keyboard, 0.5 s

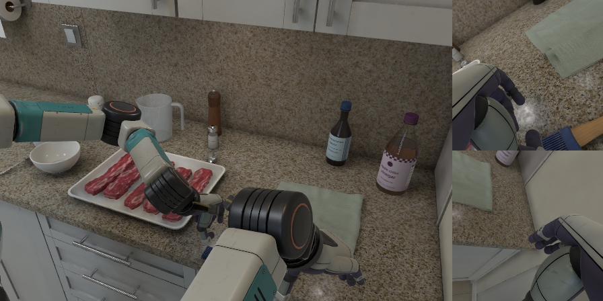R 130 473 370, 0 100 0, 85 0 53, 93, tips 15 -10 122, 21 103 119, 4 105 123, -13 105 119, -28 101 98. L -23 640 653, 19 98 -8, -38 0 -93, 19, tips 16 -22 105, 17 -74 105, 6 -36 87, -8 -32 78, -18 -32 71. Camera 698, 0 53 85, 100 0 0

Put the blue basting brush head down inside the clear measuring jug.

L> d11 f8 s13
